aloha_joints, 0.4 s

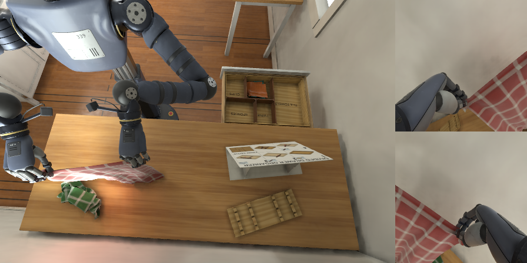R joints 106 45 -101 127 42 -75 88, 543 -114 607, 34 3 -94, 94 6 34, 0, tips 16 42 123, 21 57 125, 5 56 125, -12 52 122, -28 54 109. L joints 54 40 -41 128 29 -94 51, 544 160 606, 34 -2 -94, -94 7 -34, 0, tips 14 -39 125, 21 -51 126, 4 -49 126, -12 -47 121, -27 -49 109. Torso joints 937. Base. Camera 659 343 1202, -30 5 -95, 13 99 1
[0.943, 0.703, -0.714, 2.243, 0.508, -1.636, 0.888, 0.00, 0.014, -0.039, 0.125, 0.021, -0.051, 0.126, 0.004, -0.049, 0.126, -0.012, -0.047, 0.121, -0.027, -0.049, 0.109, 1.842, 0.777, -1.756, 2.212, 0.728, -1.315, 1.538, 0.00, 0.016, 0.042, 0.123, 0.021, 0.057, 0.125, 0.005, 0.056, 0.125, -0.012, 0.052, 0.122, -0.028, 0.054, 0.109, 0.937, 0.000, 0.000, 0.000]

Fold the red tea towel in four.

[0.935, 0.705, -0.716, 2.246, 0.501, -1.633, 0.889, 0.00, 0.017, -0.059, 0.118, 0.020, -0.039, 0.121, 0.004, -0.044, 0.123, -0.012, -0.047, 0.121, -0.028, -0.049, 0.109, 1.839, 0.778, -1.762, 2.214, 0.720, -1.313, 1.543, 0.00, 0.017, 0.053, 0.118, 0.020, 0.049, 0.122, 0.005, 0.053, 0.123, -0.012, 0.053, 0.122, -0.028, 0.054, 0.109, 0.941, 0.000, 0.000, 0.000]
